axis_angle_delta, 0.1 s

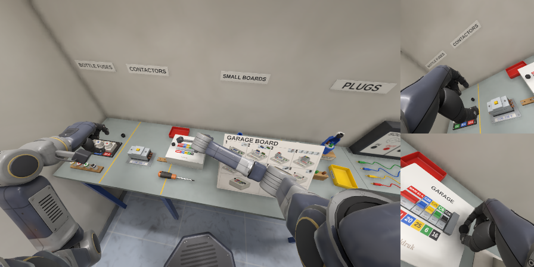R 560 -91 95, 3 -1 -100, 94 -33 3, 6, tips 13 32 123, 15 63 124, 6 43 70, -10 40 62, -21 39 56. L 467 283 347, 38 -6 -92, -91 14 -39, 32, tips 15 -15 124, 15 -78 126, 7 -44 74, -10 -40 66, -22 -39 59. Base. Camera 111 -12 724, 66 -10 -74, -15 -99 0

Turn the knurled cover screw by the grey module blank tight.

right position: 0.1 0.1 0.0; rotation: -0.03 0.01 -1.00 21.6; gripper: 0.0; thumb: 0.4 1.9 -0.6; index: 0.2 -1.3 -0.4; middle: 0.0 0.0 -0.2; ring: 0.0 0.0 -0.3; little: 0.0 0.1 -0.2
left position: 0.0 0.1 0.0; gripper: 3.1; thumb: 0.0 0.0 0.0; index: 0.0 0.0 0.0; middle: 0.0 0.0 0.0; ring: 0.0 0.0 0.0; little: 0.1 0.0 0.0
base: 0.0 0.0 0.0
